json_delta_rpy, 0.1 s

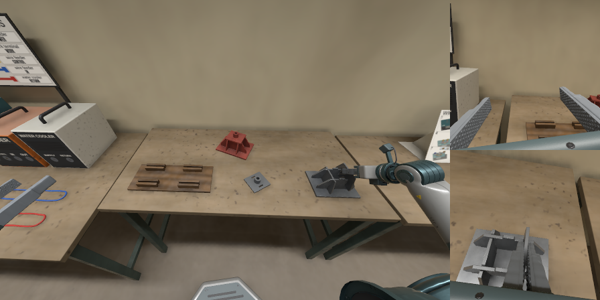R 505 -616 96, 64 -10 -76, -15 -99 0, 6. L 425 484 300, 97 -22 -7, -20 -95 23, 128. Base. Camera 135 -11 637, 73 -8 -68, -11 -99 0

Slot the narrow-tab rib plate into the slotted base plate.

{"right": {"position": {"x": -0.1, "y": 0.0, "z": -5.9}, "grip": 0.00}}
